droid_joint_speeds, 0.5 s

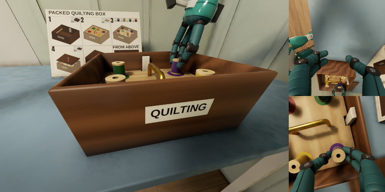R joints 86 97 -60 133 -83 69 -96, 401 -253 100, 13 19 -97, 90 -44 3, 25, tips 0 -20 147, 12 22 148, -12 23 148. L joints 85 72 -33 115 -74 100 56, 434 187 190, -5 -26 -97, 99 -16 0, 44, tips 0 31 146, 12 -30 147, -12 -30 147. Torso joints 409. Base. Head -25 32. Camera 180 -38 159, 77 -37 -52, -43 -90 0

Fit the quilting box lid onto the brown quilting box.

[0.20, 0.10, 0.19, -0.08, 0.31, 0.28, 0.14, 0.65, 0.000, -0.023, -0.001, 0.000, 0.014, -0.002, 0.000, 0.015, -0.002, 0.00, 0.00, 0.00, 0.00, 0.00, 0.00, 0.00, 0.65, 0.000, 0.000, 0.000, 0.000, 0.000, 0.000, 0.000, 0.000, 0.000, 0.000, 0.000, 0.000, 0.000, 0.00, 0.00]
